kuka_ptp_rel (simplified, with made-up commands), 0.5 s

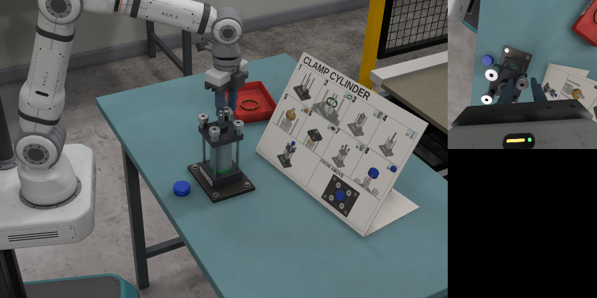R joints 7 11 96 0 73 -139, 532 -54 191, 0 0 -100, 74 67 0, 35. Torso joints 390. Camera 336 -1386 1027, 12 81 -58, 99 -14 0

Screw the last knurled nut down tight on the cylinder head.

PTP_REL {A1 -0.07, A2 0.09, A3 -0.06, A4 -0.13, A5 0.04, A6 -19.85}
GRIP(12.5)
